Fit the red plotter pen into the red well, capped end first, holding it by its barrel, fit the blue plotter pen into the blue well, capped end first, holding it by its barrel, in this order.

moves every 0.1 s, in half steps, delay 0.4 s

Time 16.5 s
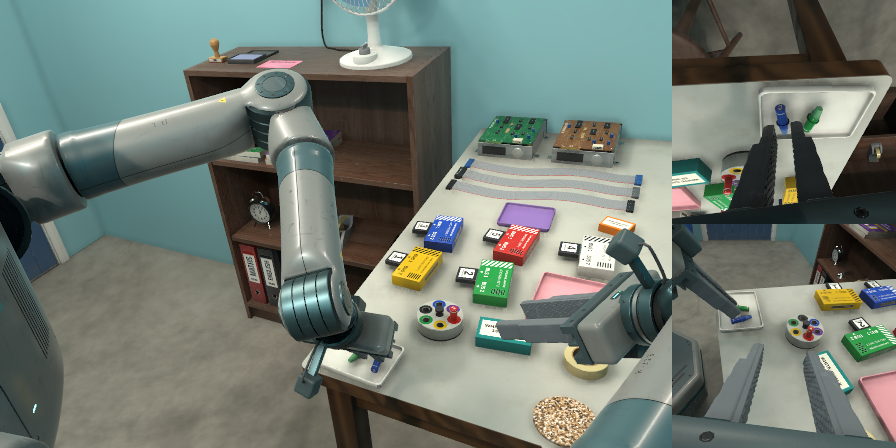C531 R544628390447554566578500563044e510599297 L496655409522582553407500538016e469566450

L499522503
L496512502
L496506502
hold
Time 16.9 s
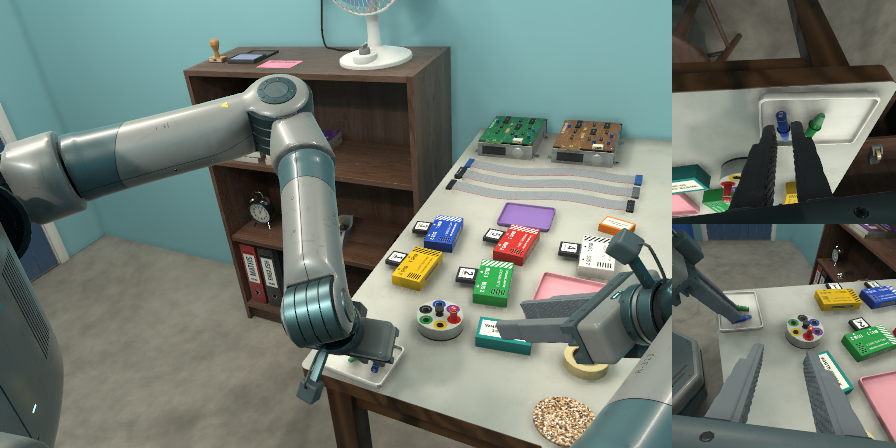C531 R544628390447554566578500563044e510599297 L496658409522582553407500538016e469568450

hold
L498498501500500500484
hold
hold
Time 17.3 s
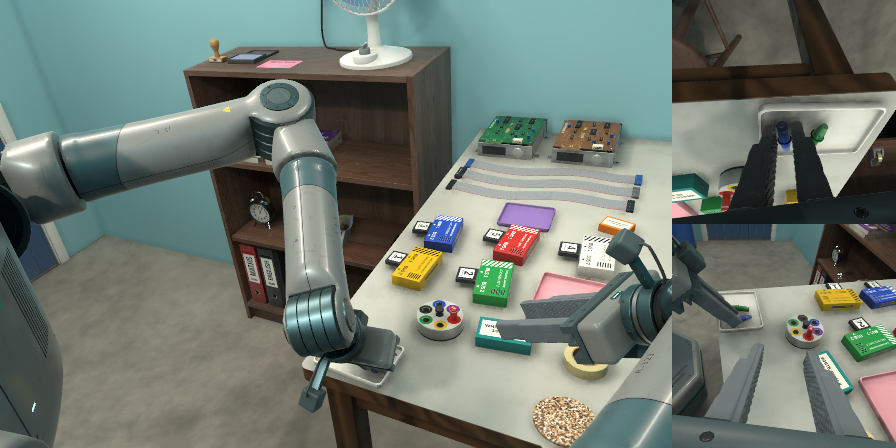C531 R544628390447554566578500563044e510598297 L496661409522582553407500537016e470570449

hold
hold
hold
L498494501
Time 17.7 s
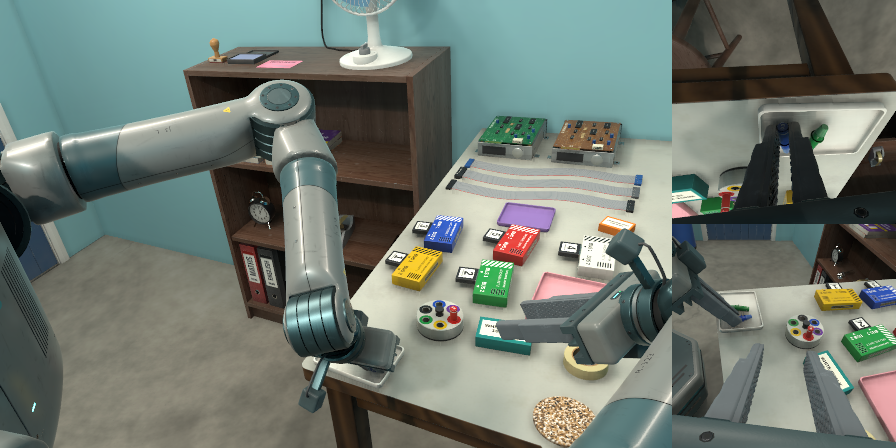C531 R544628390447554566578500563044e510598297 L496662409522582553407500538011e470570449

L499486503498500501500
L503472507494500500500
L510458513486498502500
L521444524473494502500
L531434533461490505500
L542430543447486507500
L547430552438484506500e417482645
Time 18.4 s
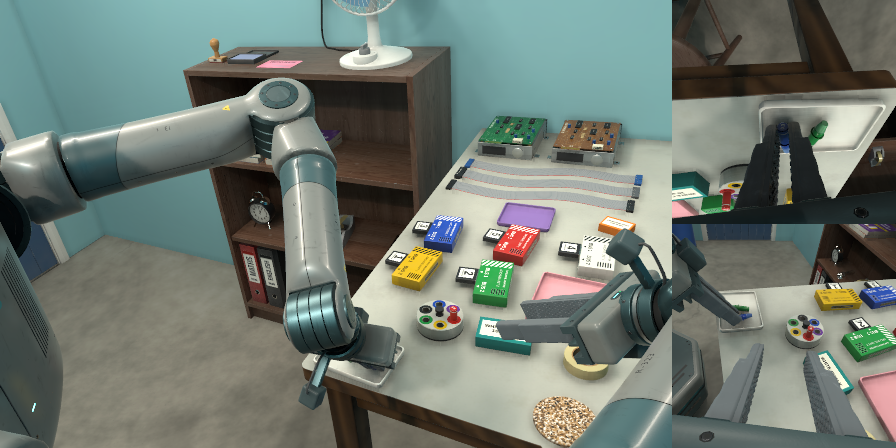C531 R544628390447554566578500563044e510598297 L496660410521582553407500538011e469569450

L551436555431482507500
L553442554429482506500
L551452550427482506500
L551460550427482506500
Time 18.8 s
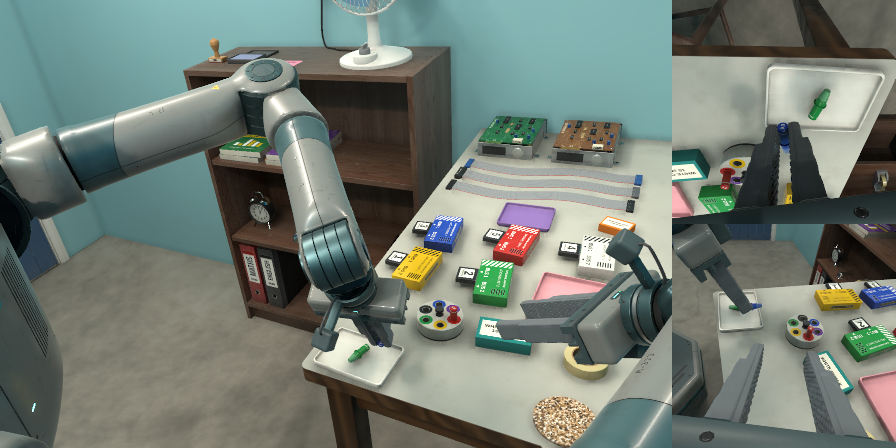C531 R544628390447554566578500563044e510598297 L501651414517591537406504533011e463563465

L548470547427480506500
L547476546427480506500
L544486543427480506500
L540492540427482506500
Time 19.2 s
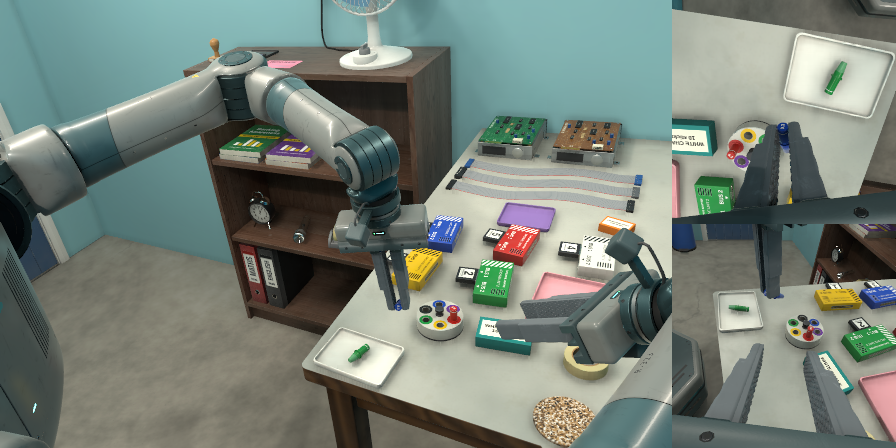C531 R544628390447554566578500563044e510599297 L509642422510599502403510520011e449565487

L538502539429480506500
L536508535430480507500
L533518532433482506500e485590495
L527524528440484505500
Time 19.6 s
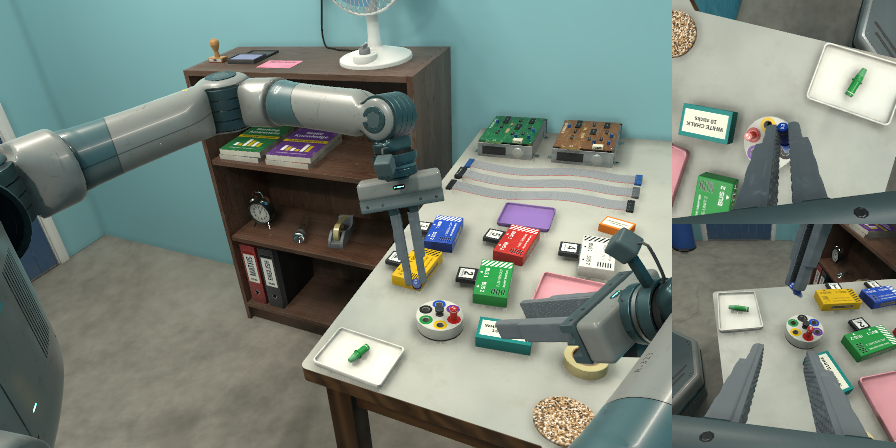C531 R544628391447554566578500563044e510599297 L517637430507592463401510506011e438576498

L522528521451486503500
L514528514462490503500
L508524508477494503500
L503520501487496501500
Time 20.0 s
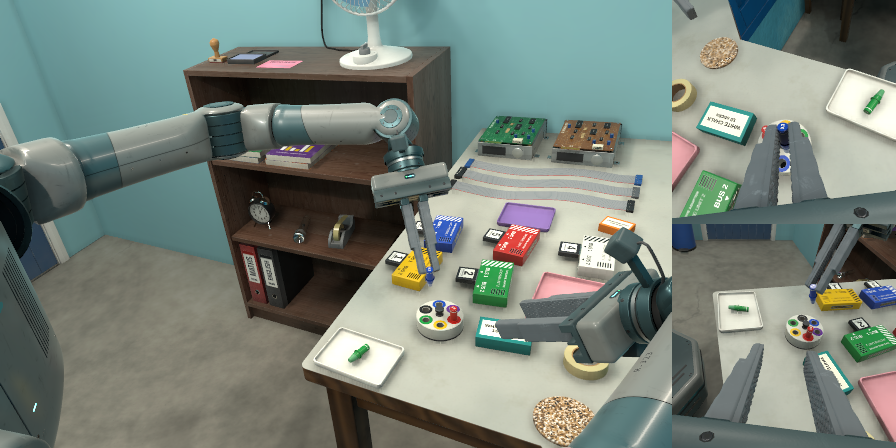C531 R544628391447554566578500563044e510599297 L523638436509572431400505492011e433590500

hold
hold
hold
hold
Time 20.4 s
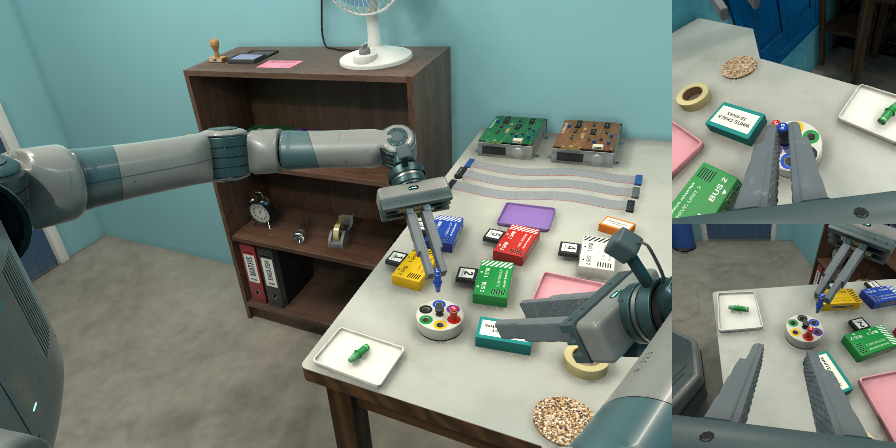C531 R544628391447554566578500563044e510599297 L526643439512553416401500485011e432600498

hold
hold
hold
L498498496
hold
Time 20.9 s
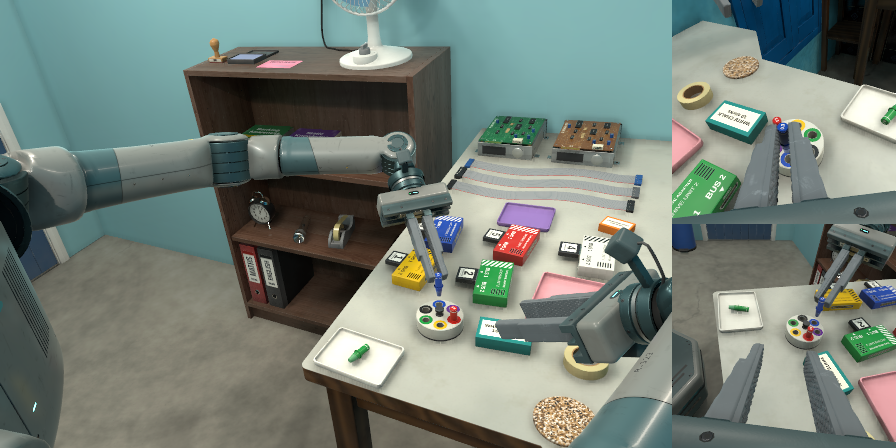C531 R544628391447554566578500563044e510599297 L527645439513551415401500484011e432602498

hold
L497500499
L497504499501500502500
L497510499
L497512497
L497514497
L497514497
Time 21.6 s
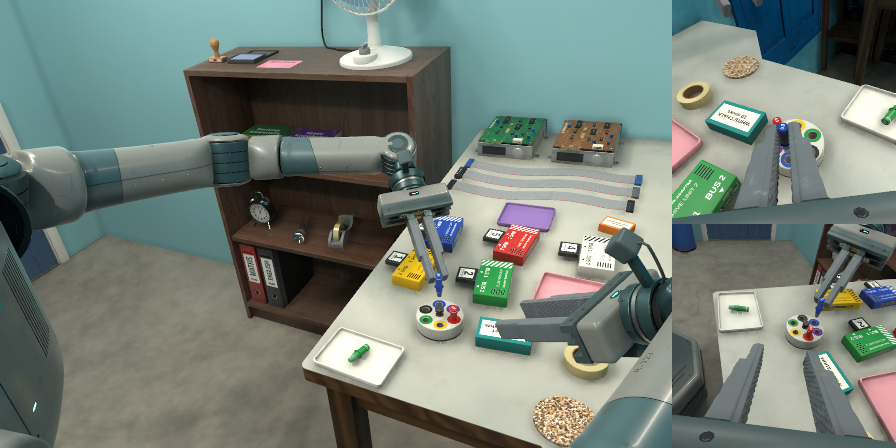C531 R544628391447554566578500563044e510599297 L527645439513552415401500484011e432602497

L499512498
L499512498
L499512498
L497514499
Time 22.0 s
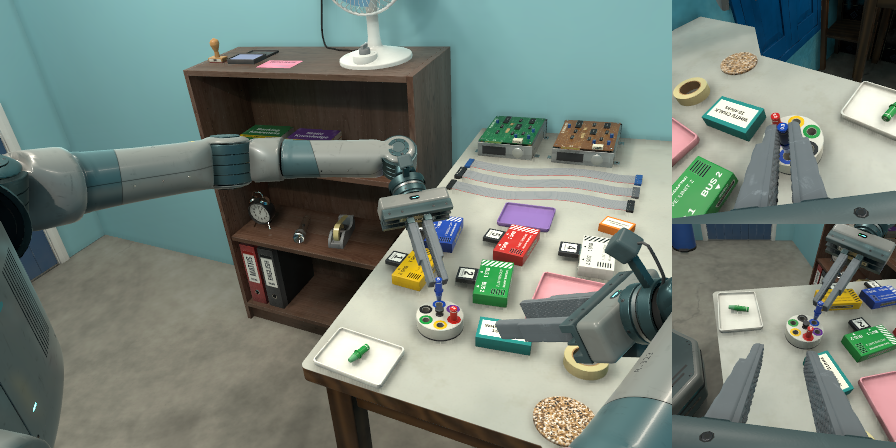C531 R544628391447554566578500563044e510599297 L527647439513552415401499484011e433603497

L497514499
L497514499
L497514499
L497512499
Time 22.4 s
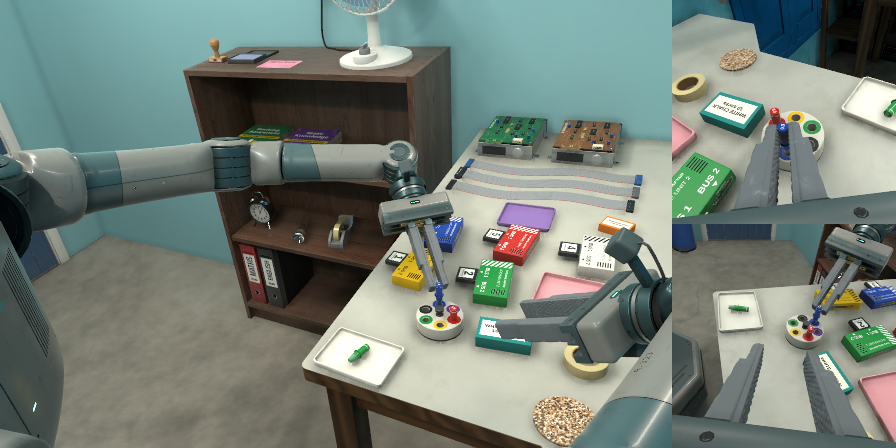C531 R544628391447554566578500563044e510599297 L527650438513552415401499484011e433604496

L497512499
L497512499
L497512499
L497508499
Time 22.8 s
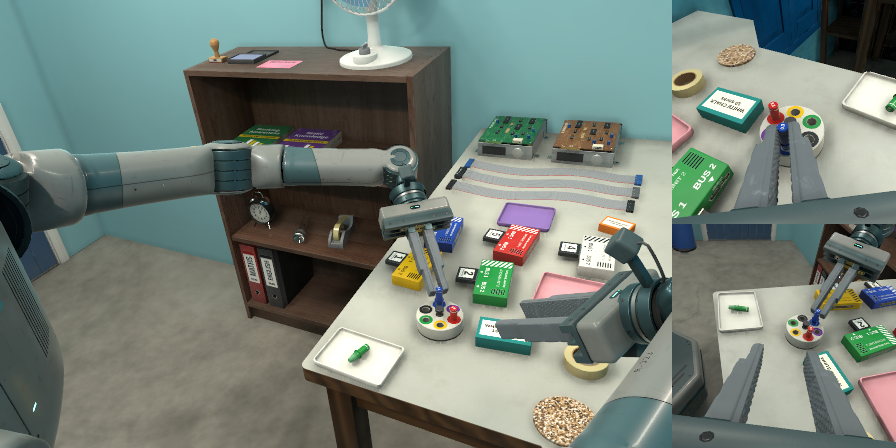C531 R544628391447554566578500563044e510599297 L527652439513552415401499484011e433606496

hold
hold
L499502498502500499510
L499502498501500502506
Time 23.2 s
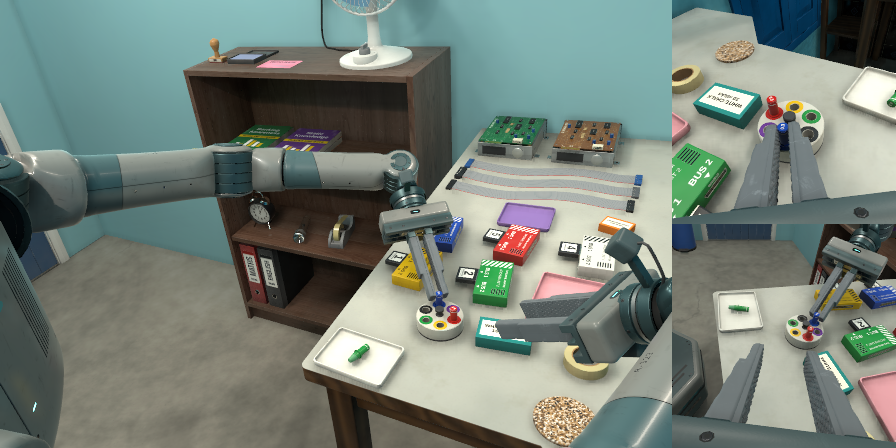C531 R544628391447554566578500563044e510599297 L527655438513552415401499484011e433607495

hold
L497498499500500500500
L496494502
L495490504
L496480510
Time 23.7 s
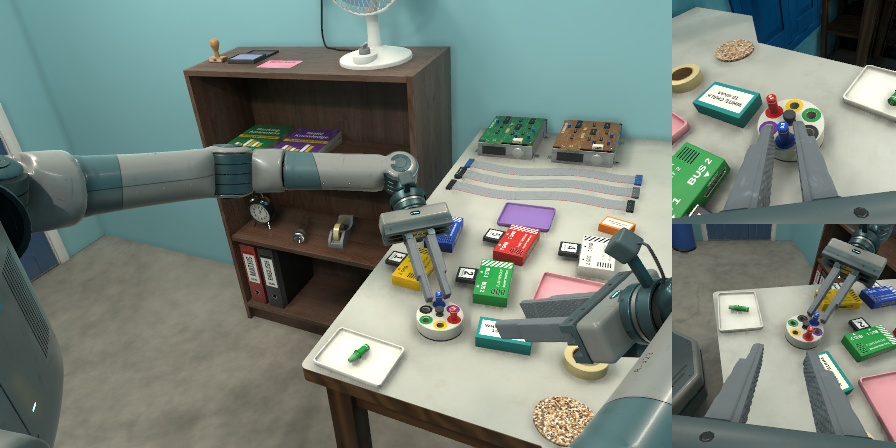C531 R544628391447554566578500563044e510599297 L527655438513552415401499484019e433607495

L496466517
L494446526e503466512
L493424535e504456516
L492412538
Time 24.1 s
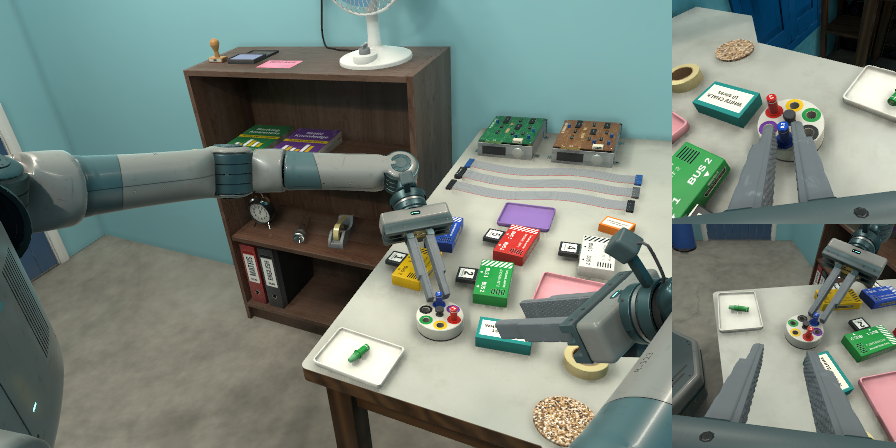C531 R544628391447554566578500563044e510599297 L527655439513552415401499484017e433607495

L490410539
L491422532500500500528
L494440522
L495460515
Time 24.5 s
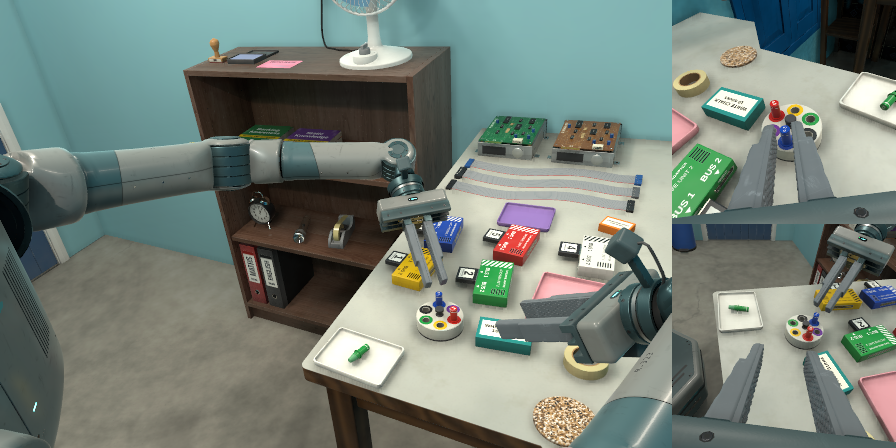C531 R544628391447554566578500563044e510599297 L526648443513552415401499484017e432603497

hold
hold
L497496499
hold
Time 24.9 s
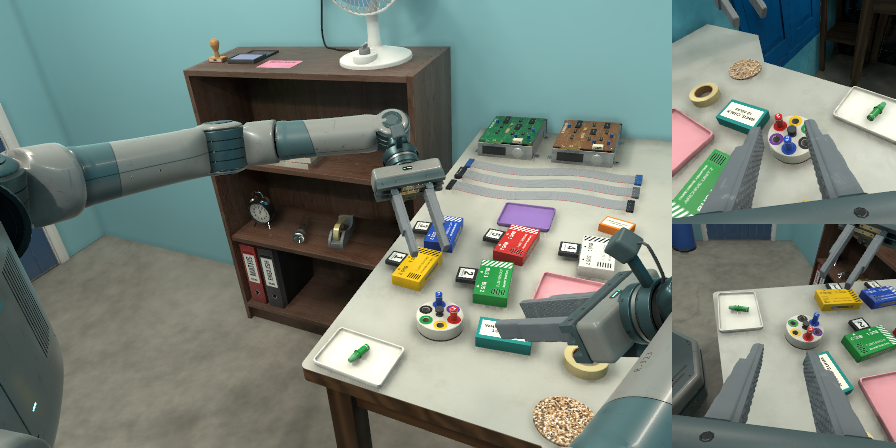C531 R544628391447554566578500563044e510599297 L525635448513552416401499484045e431597501

hold
hold
hold
hold
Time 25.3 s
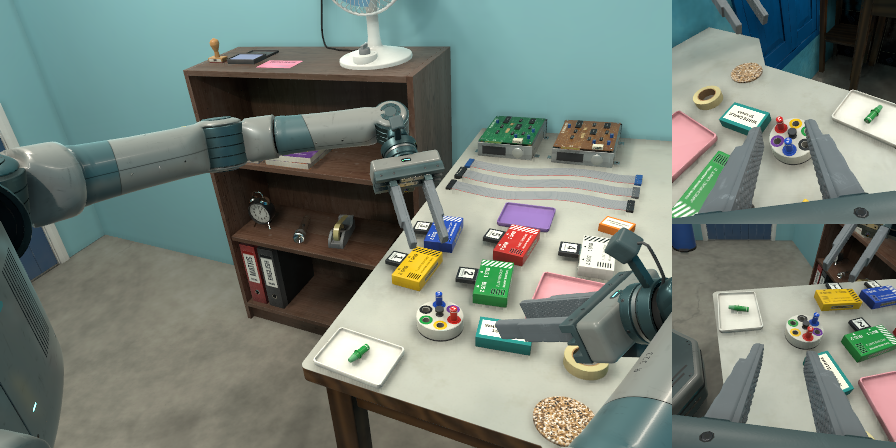C531 R544628391447554566578500563044e510599297 L525633449513552416401499484045e431595501

hold
hold
hold
hold
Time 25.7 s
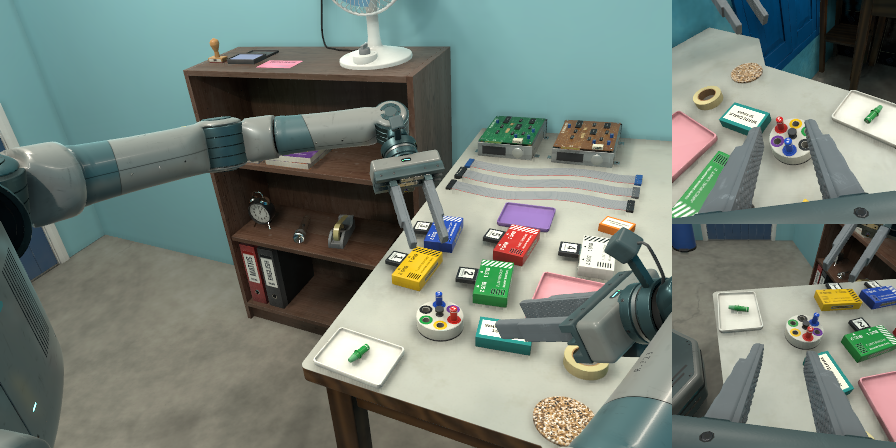C531 R544628391447554566578500563044e510599297 L525633449513552415401499484045e431595501

hold
hold
hold
hold
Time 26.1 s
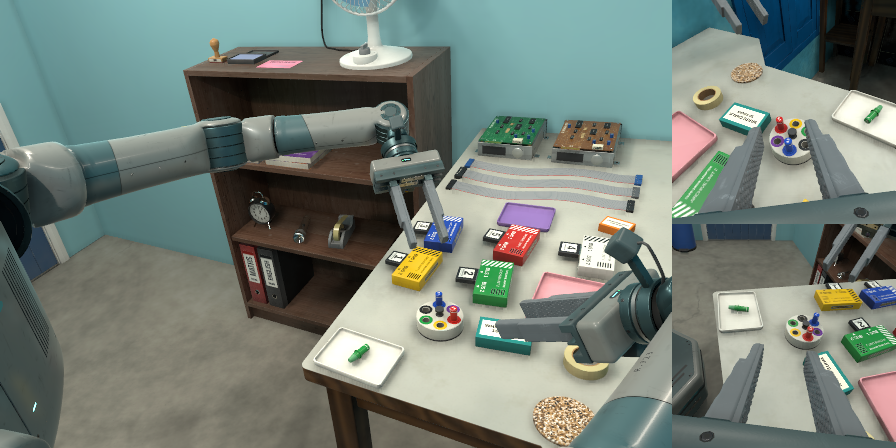C531 R544628391447554566578500563044e510599297 L525633449513552415401499484045e431595501

done
